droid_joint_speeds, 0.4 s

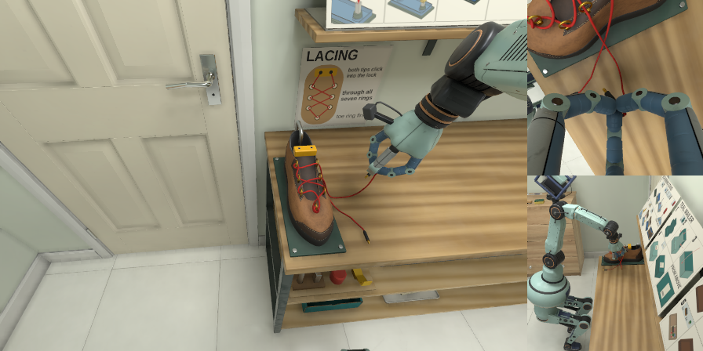R joints 21 -2 98 23 70 26, 438 -70 945, 14 25 -96, 60 -79 -12, 1, tips 0 -7 131, 9 4 133, -9 4 133. Torso joints 60. Base. Head -5 46. Camera 92 203 1305, 70 -6 -72, -8 -100 0

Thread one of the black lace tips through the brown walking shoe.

[-0.02, -0.24, 0.23, 0.49, -0.28, 0.71, 1.00, 0.000, 0.000, 0.000, 0.000, 0.000, 0.000, 0.000, 0.000, 0.000, 0.000, 0.000, 0.000, 0.000, 0.00, 0.00]
